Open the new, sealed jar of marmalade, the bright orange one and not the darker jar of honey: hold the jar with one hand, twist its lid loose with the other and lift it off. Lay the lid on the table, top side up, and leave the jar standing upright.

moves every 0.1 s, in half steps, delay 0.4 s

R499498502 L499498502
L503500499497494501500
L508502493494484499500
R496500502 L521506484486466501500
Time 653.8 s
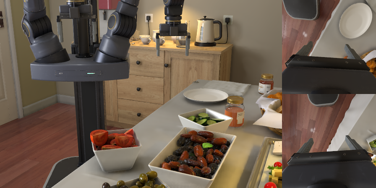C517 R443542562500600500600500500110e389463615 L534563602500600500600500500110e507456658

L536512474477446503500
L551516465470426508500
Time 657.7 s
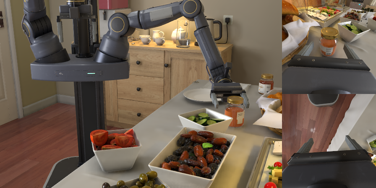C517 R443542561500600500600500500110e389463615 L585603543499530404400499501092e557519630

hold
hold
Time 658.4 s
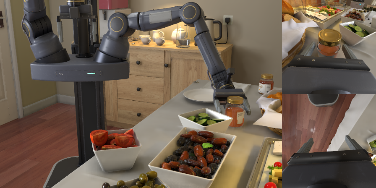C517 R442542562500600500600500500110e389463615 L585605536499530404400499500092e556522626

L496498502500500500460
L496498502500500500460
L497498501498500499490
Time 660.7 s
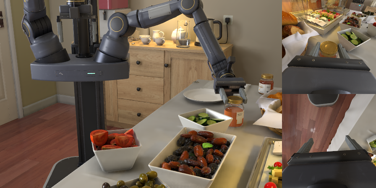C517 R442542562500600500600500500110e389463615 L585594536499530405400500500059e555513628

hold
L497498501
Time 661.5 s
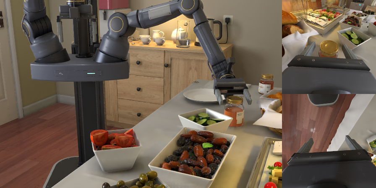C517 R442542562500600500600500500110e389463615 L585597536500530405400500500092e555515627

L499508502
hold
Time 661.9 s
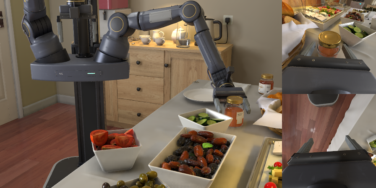C517 R443542561500600500600500500110e389463615 L584605536499530405400500501092e556522626

L496498502500500500460
L499496502500500500460
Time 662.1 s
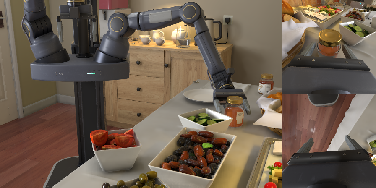C517 R442542562500600500600500500110e389463615 L584605536500530405400500500092e556522626

hold
L499498502498500499460
L497498501498500499460
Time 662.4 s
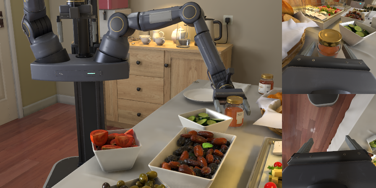C517 R442542562500600500600500500110e389463615 L584605536499530405400500501092e556522626

L497498501500500500490
L497498501500500500490
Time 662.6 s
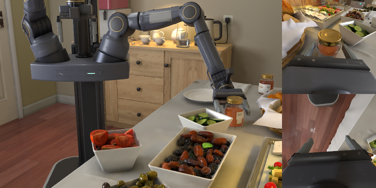C517 R442542562500600500600500500110e389463615 L584605536500530405400500500081e556522626

L497496501500500500490
L499490502
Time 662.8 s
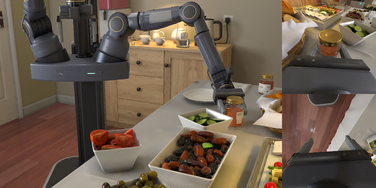C517 R442542562500600500600500500110e389463615 L584605536500529404400500500067e556522626

L499478502
L499456502
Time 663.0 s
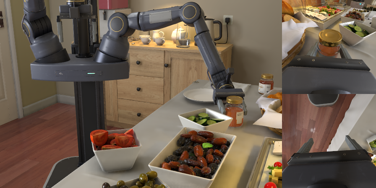C517 R443542562500600500600500500110e389463615 L584605536500530405400500500067e556522626

L497442501
L496448502
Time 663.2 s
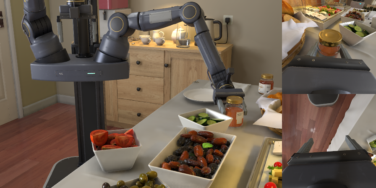C517 R443542561500600500600500500110e389463615 L584605536500530405400500500067e556522626

L499460502
L499480502
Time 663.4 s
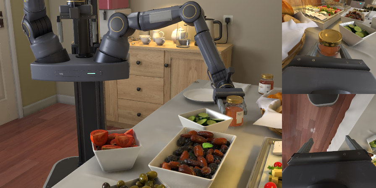C517 R443542561500600500600500500110e389463615 L584603536500530405400500500067e556519627

hold
hold
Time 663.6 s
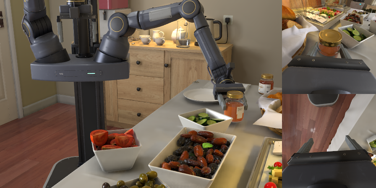C517 R442542562500600500600500500110e389463615 L584597536500530405400500500067e555514628

hold
R507502504500506500500 L487494506498502499500
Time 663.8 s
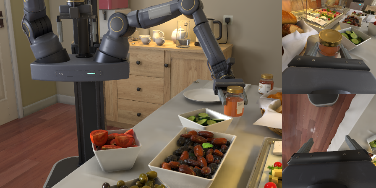C517 R442542562500600500600500500110e389463615 L584594536500530405400500500067e555513628

R520510505498512499496 L472494512498508499500
R542520508498522499500 L447494520499514502500
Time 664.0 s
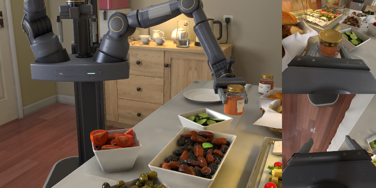C517 R443542561500600500600500500110e389463615 L584594536499530405400500500067e555513628

R558528511500532500494 L426496529500522500500
R566532513500538500500 L406498535500528500500
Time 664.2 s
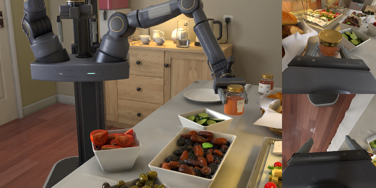C517 R443542562500600500600500498110e389463615 L584594537499530405400500501067e555512628

R569534512500540500497 L394496540500532500500
R567532511498538499500 L388496542498532499500
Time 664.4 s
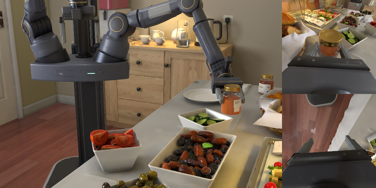C517 R447544562500600500600500491106e392464615 L579594538494530405400500506067e555511629

R567532511498538499500 L389496544498534499500
R567532511500538500500 L386498545499534502500
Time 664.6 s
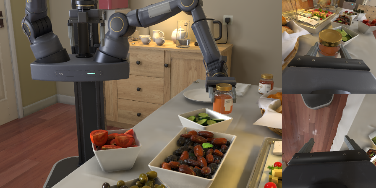C517 R455548563500600500597500477104e399466614 L569594542485530406401500515067e554509630

R567534511501538498495 L387496543500534500500
R567534509498538499500 L387496543500534500500
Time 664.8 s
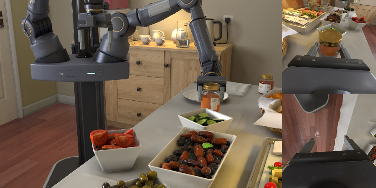C517 R462552564500600500593500464101e405469613 L558594546475530408404500526067e553506631

R568534510498538499497 L385496547500534500500
R569532512498538499500 L388496546499534502500
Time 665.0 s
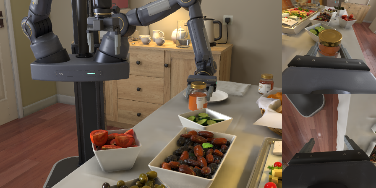C517 R470555565499600500587501451101e412472613 L546594550464530412407500538067e553504631

R567532511499538497500 L391498545500534500500
R569534512501538498500 L397498542500532500500
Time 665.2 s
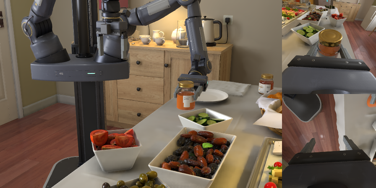C517 R477559566499600500579500439096e418476613 L535594555453530417413500549067e552503630

R567532511500538500495 L413498538500526500500
R567532511498538499500 L438498527500518500500
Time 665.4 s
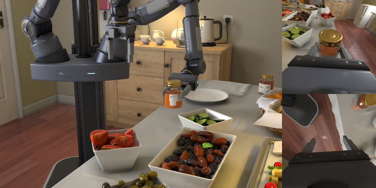C517 R484562567499600500570500429093e425481613 L524594559444530423419500559067e551502630

R566532510498536499500 L461496519500512500500
R551524508500528500500 L479496509
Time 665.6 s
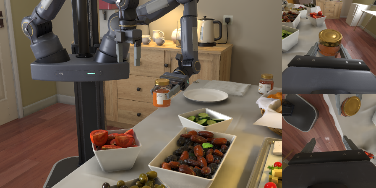C517 R492566568500600500559500419093e431486613 L513594563435530430426500568067e550501628

R531516506500518500500
R511504504
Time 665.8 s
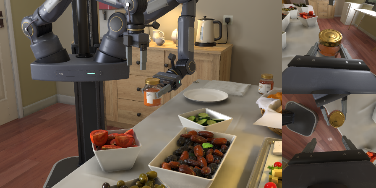C517 R499570569500600500548500412088e437493614 L506594566431530434431500572067e550501627

R502500504 L498496503
hold
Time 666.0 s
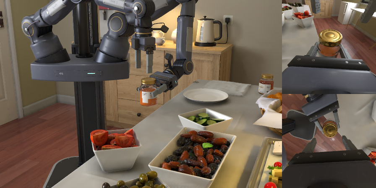C517 R505573570499600500537501407088e442501614 L504594567429530436433500574067e549501627

hold
R497498501
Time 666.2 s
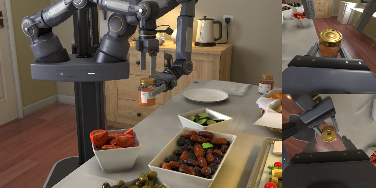C517 R507574570499600500534501406088e443503614 L503594567429530436433500574067e549501626

hold
R496506502498500499487
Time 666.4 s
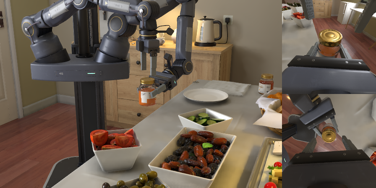C517 R507574570499600500534500406088e443503614 L503594567429530436433500574067e549501626

R494518503
R494528503
R494536503
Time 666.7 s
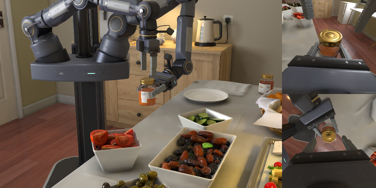C517 R507574570499600500534500406088e443503614 L503594567429530436433500574067e549501627

R494536503
R496526502
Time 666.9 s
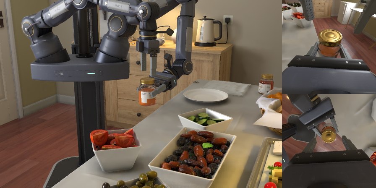C517 R507575570500600499534500406088e443503614 L503594567429530436433500574067e549501627

R498514503
hold
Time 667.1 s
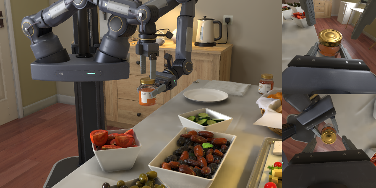C517 R506579570500600499534500406077e443503614 L503594567429530436433500574067e549501627

hold
hold
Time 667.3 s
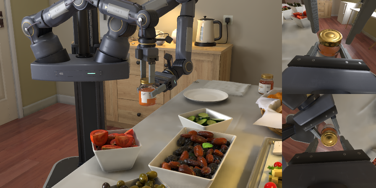C517 R506582570500600499534500406075e443504614 L503594567429530436433500574067e549501627

R497498501500500500460
R497498501500500500460
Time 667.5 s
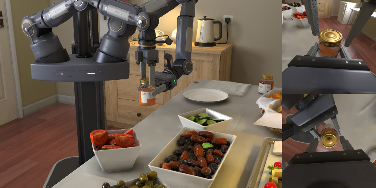C517 R506583570500600499534500406075e443505614 L503594567429530436433500574067e549501627

R496498502500500500460
hold
R498498503500500500460
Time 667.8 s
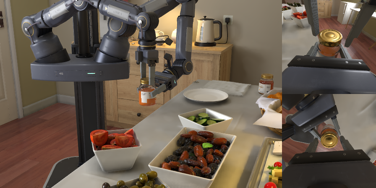C517 R506583570500600499534500406075e443505613 L503594567429530436433500574067e549501627

R498498503500500500490
R498498503500496500490
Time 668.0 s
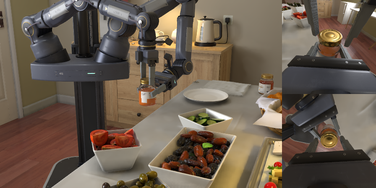C517 R506583570500600500534500406061e443505613 L503594567429530436433500574067e549501627

R498498503501484498490
R498498503501464498500
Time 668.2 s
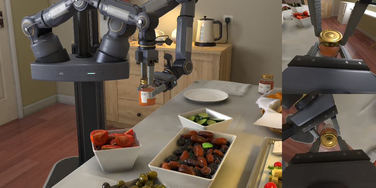C517 R506583570500600500534500406058e443505613 L503594567429530436433500574067e549501627

R498496503500438500500
R498498503500418500500
R496498502500402500500
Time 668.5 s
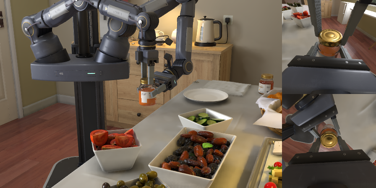C517 R506583570500600499536500407058e443505613 L504594567429530436433500574067e550501627

R496498502502394501500
R496498502502392501500
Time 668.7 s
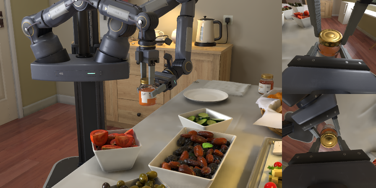C517 R506583570500600499550500413058e443504613 L504594567430530435432500573067e550501627

R498498503500392500500
R498496503500394500500
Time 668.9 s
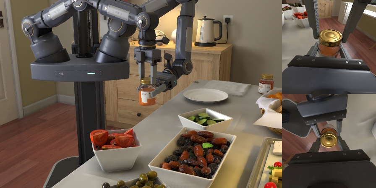C517 R506583570500600499574499433058e442504612 L504594567429530436433500574067e550501627

R498496503500394500500
R498498503500392500500
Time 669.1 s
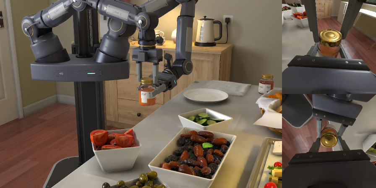C517 R506583570500600500594500466058e441505610 L503594567429530436433499574067e550501627

R496498502500394500500
R496498502500392500500
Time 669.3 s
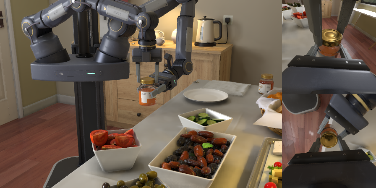C517 R506583570500600499600500504058e441505609 L503594567429530436433500574067e550501627

R496498502500390500500
R498498503499392502500
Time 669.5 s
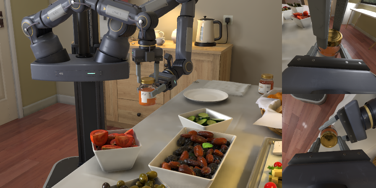C517 R506583570500600500591500541058e440505608 L503594567429530436433500574067e550501627

R498498503499392502500
R496498502500394500500
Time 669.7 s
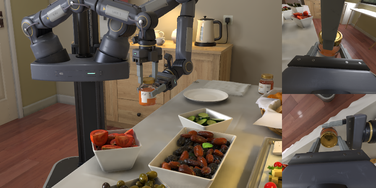C517 R506583570501600500569500573058e439505607 L503594567429530436433500574067e550501627

R496498502500392500500
R496496502500394500500
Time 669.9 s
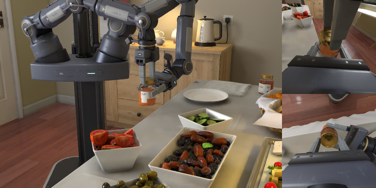C517 R506583570501600500535500594058e438506606 L503594567429530436433500574067e550501627

R498498503500394500500
R496498502500394500500
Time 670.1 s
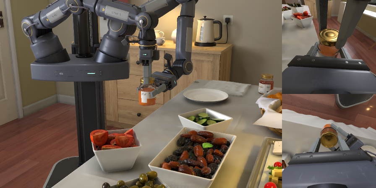C517 R506583570500600500498500600058e438507605 L503594567429529436433500574067e550501627

R496498502500394500500
R496496502500392500500
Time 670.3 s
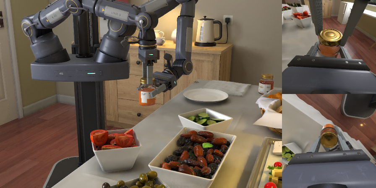C517 R506583570500600500460500592058e437507604 L503594567429530436433500574067e550501627

R496496502498392499500
R498498503498392499500
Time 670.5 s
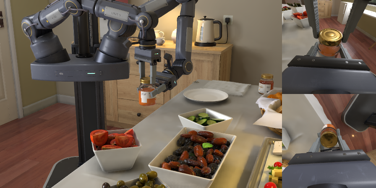C517 R506583570500600501429499570058e437508603 L503594567429530436433500574067e550501627

R497498501500394500500
R499498502500392500500
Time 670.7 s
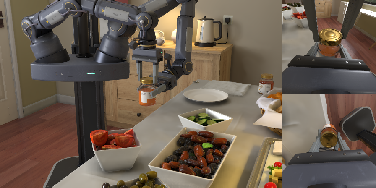C517 R506583570500600501407499538058e436508602 L503594567429530436433500574067e549501627

R497498501500404500500
R498498503500424500500
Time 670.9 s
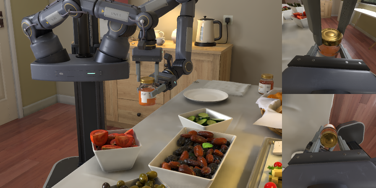C517 R506583570500600500400500500058e436508602 L503594567429530436433500574067e550501627

R498498503500452500513
R498498503501480498500
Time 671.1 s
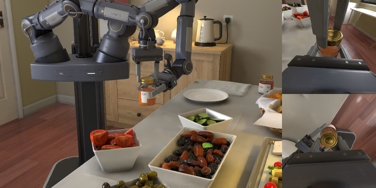C517 R506583570499600500407499462058e435510601 L503594567429530436433500574067e549501627

hold
R497498501500500500500
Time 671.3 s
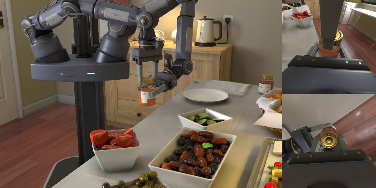C517 R506583570499600500425499434058e435510600 L503594567429530436433500574067e549501627

hold
hold
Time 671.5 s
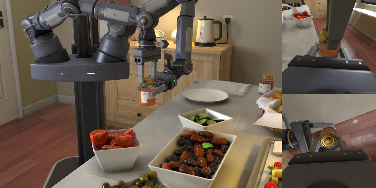C517 R506583570499600500435499424058e435510600 L503594567429530436433500574067e549501627

R503498499498500496500 L504496498
R512498491493500492500 L513496489
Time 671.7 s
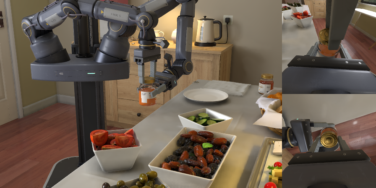C517 R506583570500600500436500424071e435510600 L503594567429530436433500574067e549501627

R525496477487500486500 L526496478
R538496466483500481500 L539498469
